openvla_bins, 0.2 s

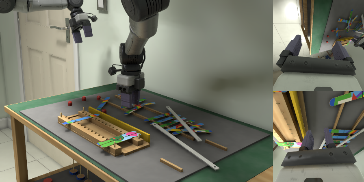R -21 39 1254, -2 96 29, 59 -22 77, 34. L -254 -256 1704, 24 97 -2, 58 -16 -80, 94. Base. Camera 492, 1 -96 -29

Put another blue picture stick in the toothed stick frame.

131 117 159 127 185 145 93 128 128 128 128 128 128 255 128 128 128
